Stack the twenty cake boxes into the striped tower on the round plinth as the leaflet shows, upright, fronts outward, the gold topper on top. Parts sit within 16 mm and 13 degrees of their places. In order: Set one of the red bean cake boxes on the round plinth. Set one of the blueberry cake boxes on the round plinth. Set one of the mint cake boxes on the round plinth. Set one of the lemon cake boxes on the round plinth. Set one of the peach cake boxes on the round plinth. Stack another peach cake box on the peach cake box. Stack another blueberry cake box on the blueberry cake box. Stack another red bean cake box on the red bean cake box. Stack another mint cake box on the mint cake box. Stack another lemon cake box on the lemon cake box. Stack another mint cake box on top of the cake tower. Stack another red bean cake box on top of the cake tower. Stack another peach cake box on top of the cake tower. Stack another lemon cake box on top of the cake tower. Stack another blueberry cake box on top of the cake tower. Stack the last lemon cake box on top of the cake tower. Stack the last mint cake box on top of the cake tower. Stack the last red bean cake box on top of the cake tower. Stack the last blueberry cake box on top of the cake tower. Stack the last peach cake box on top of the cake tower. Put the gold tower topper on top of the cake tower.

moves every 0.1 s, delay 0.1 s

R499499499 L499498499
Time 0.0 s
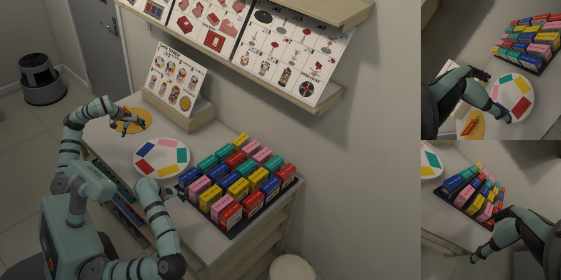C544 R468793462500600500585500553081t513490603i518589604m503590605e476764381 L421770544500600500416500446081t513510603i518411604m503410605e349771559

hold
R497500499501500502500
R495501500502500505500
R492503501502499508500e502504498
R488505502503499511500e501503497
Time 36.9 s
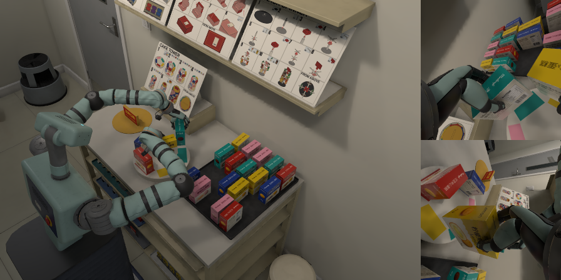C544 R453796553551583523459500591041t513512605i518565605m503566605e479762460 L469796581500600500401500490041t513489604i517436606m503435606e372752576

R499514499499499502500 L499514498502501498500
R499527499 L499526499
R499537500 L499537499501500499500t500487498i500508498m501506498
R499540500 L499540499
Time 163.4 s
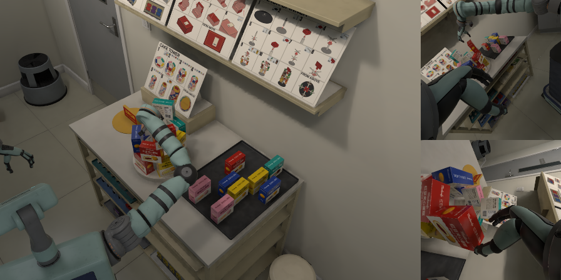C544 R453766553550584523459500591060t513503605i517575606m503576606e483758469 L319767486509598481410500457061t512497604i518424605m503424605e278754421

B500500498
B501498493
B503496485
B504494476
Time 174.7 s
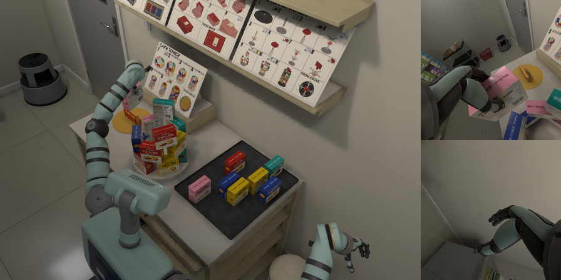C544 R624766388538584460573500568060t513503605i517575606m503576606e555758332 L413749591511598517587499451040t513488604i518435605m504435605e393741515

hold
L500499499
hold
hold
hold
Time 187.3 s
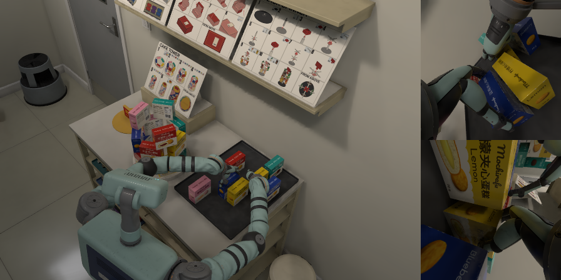C544 R564835532554567552431499572041t512512604i518566605m503566605e546800422 L530832526501600501427501431081t513519598i518406601m504406602e438786503

Rt503518497i500490499 Lt501475506i500519505m500510502
hold
Lm500510502
Rt503517497
Rt503516497
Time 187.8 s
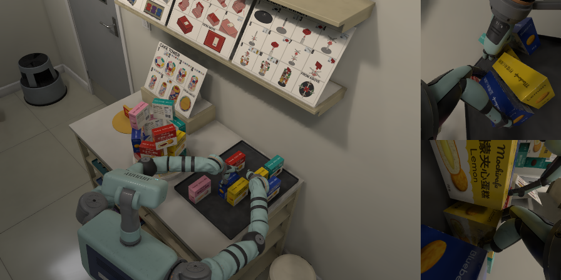C544 R564835532554567552431500572040t512513604i518565605m503566605e546800422 L530831526501600501427501431081t514516600i518406601m504407602e438786504

hold
R499497498t503515498i499491499 L499498499t499478505i499520505m500511502
R499492499 L499496499
R499478499m501494499 L500488499
R498462498 L499479499
R498446498t499514498 L498470499
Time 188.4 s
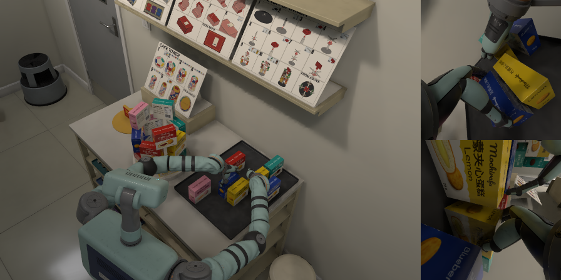C544 R565829532554567552431500572040t515512605i517566606m503565606e548796421 L530829526500600500427501431081t513516600i518406601m504407603e438783504

R498435497 L498465499t498479505i500519505
R497431494500497500500e508465502 L498462499e503479500
R497431488500492500500i500492499 L498462499t498481505i500518505m500510502
R497431475499483500500 L498462498500501500500
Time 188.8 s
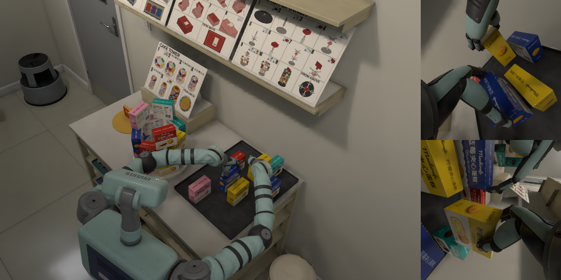C544 R564805531553567553430500571041t514512605i517566606m504565606e552786421 L530816526501600500427501431081t513517600i518406601m504407603e438777505

R495431462499474500500 L498463495500503500500t499482505i499517505m500509502
R494432453500468500500 L495463487500510500500t499483504i499516504
R493435450500465501500 L491462478500519500500t499485504i499515504m500508501
R493443455500467501500 L487462470500528500500t499486503i499514504
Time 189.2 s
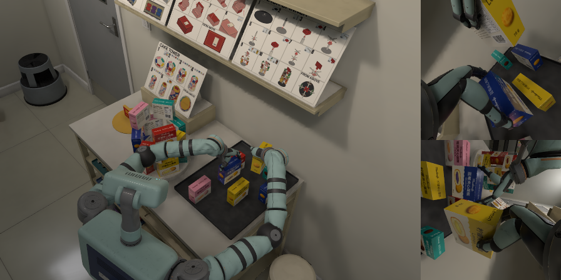C544 R562772514527567569407500536041t514512605i517566606m504565606e559771413 L529798522500600501420501440081t512517600i518406601m504407603e435768506

R494451463500471500500 L484462463499535500500t499487503
R495461471499477500500 L482462459499538501500
R495471478499483500500 L482462458499539501500t499487504i499516505
R497482485499489500500e489486511 L483463458499539501500t499485504i499518505m500510502
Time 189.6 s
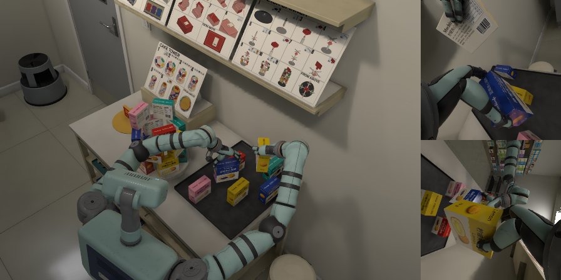C544 R559753499499567574400501498041t514512605i517566606m504565606e556758414 L523782506500600501401500488081t513516600i518405601m504406603e431764508

R498490491500494500500e492494512 L483463458499539500500
Re496496507 L484462460499537500500
R498498499t499514498m500495499 L485462463499534501500i500517505
L487463467499529501500
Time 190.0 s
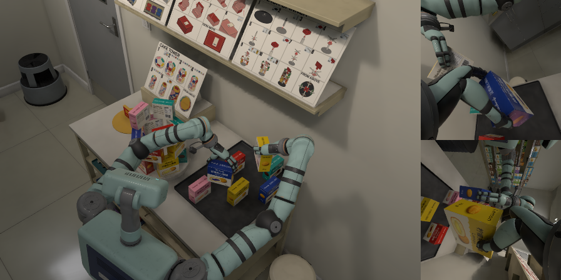C544 R559749496493567574401501490041t514512605i517566606m504565606e555757416 L516766488500600500410500543081t513517600i518406601m503407603e434757505

L489465473500524500500
L491469479500519500500
L493474486499513501500t499485504i499516504m500508501
L496480492499507500500
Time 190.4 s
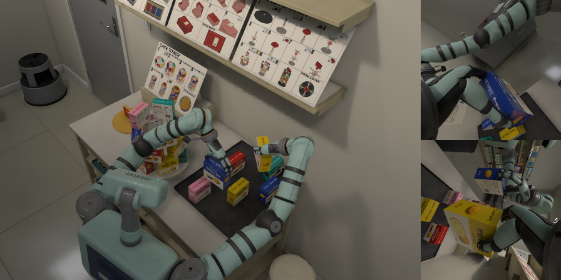C544 R559749496493567574401501490041t513512604i517566606m504566606e555757416 L512752477500600500429500571081t513517600i518406601m504407603e439749500

L497485496500503500500t499486504
L497490498
L498494499
Lt499484505i499516505m500509502
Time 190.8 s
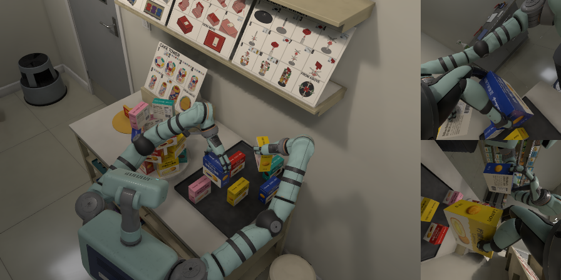C544 R559749496493567574401501490041t513512604i517566606m504566606e555757416 L512747476499600500433500574081t513517600i518406601m504407603e440745498

L498498500
hold
Lt499485504i499515504m500507501
Lt499487504i499513504m500506501
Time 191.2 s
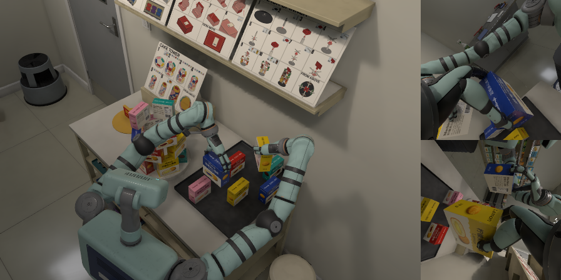C544 R559749496493567574401501490041t513512604i517566606m504566606e555757416 L512746476499600500433500574081t512519599i518406602m504407604e440745498

Lt499490503i499512504m500505501
R497499498 Li500511504
Lt499491503
Lt499492502
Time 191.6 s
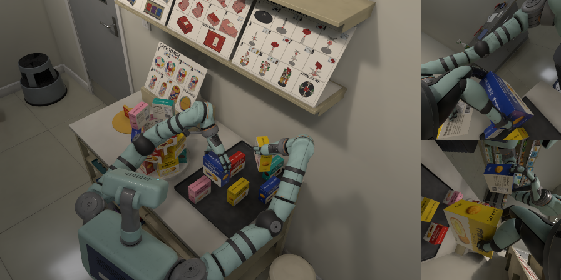C544 R559749496493567574401501490041t513512604i517566606m504566606e555757416 L512746476499600500433500574081t512518600i518405601m503406603e440745498

Lt499493502i499512504
Lt499494502i499511504m501505501
Lt499492502i499513504m501506501
B500502500
